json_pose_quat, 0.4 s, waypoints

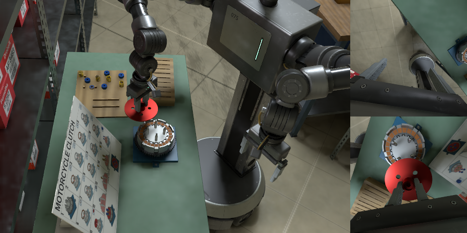R 523 -84 160, 0 0 -100, 98 20 0, 29. L 448 390 293, 0 0 -100, 0 -100 0, 110. Camera 1080 665 1151, -47 -48 -74, -78 62 9
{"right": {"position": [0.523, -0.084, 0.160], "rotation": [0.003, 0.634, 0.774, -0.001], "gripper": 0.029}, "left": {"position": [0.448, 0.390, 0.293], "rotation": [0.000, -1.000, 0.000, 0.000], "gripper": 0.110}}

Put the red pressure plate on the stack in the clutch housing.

{"right": {"position": [0.511, -0.006, 0.147], "rotation": [0.000, 0.638, 0.770, 0.002], "gripper": 0.017}}
